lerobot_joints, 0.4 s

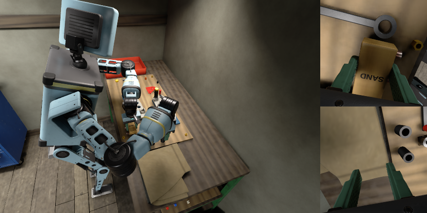R joints 128 70 -95 110 -82 98 -139, 439 -382 203, 0 0 -100, 2 100 0, 41. L joints 110 -14 -100 91 -92 80 16, 311 -159 53, 0 -1 -100, -100 -1 0, 49. Torso joints 451. Base. Camera 164 -874 903, 32 67 -67, 93 -35 9
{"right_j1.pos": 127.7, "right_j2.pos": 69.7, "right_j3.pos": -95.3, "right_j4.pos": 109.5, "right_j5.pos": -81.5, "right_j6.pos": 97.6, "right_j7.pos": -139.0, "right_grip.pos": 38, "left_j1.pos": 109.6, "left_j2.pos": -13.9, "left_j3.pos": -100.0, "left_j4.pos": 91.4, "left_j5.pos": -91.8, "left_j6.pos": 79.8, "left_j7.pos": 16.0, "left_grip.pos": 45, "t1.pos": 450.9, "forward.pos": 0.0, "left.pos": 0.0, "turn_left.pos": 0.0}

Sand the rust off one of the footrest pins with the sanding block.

{"right_j1.pos": 127.8, "right_j2.pos": 69.7, "right_j3.pos": -95.3, "right_j4.pos": 109.4, "right_j5.pos": -81.5, "right_j6.pos": 97.6, "right_j7.pos": -139.2, "right_grip.pos": 38, "left_j1.pos": 109.2, "left_j2.pos": -12.8, "left_j3.pos": -100.5, "left_j4.pos": 92.7, "left_j5.pos": -92.2, "left_j6.pos": 79.2, "left_j7.pos": 16.2, "left_grip.pos": 35, "t1.pos": 450.6, "forward.pos": -0.2, "left.pos": -0.1, "turn_left.pos": 0.0}
